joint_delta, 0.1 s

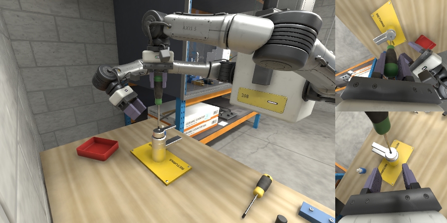R joints 97 31 -103 61 -37 98 75, 588 -184 208, -50 50 -71, 70 71 0, 52. L joints 110 -5 -90 62 109 -96 -53, 536 -122 323, -1 -2 -100, 86 -52 0, 28. Torso joints 324. Base. Camera 804 343 426, -52 -78 -36, -84 55 2

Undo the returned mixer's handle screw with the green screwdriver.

R501500500501500500501500 L517504473517519520799472 B500500500
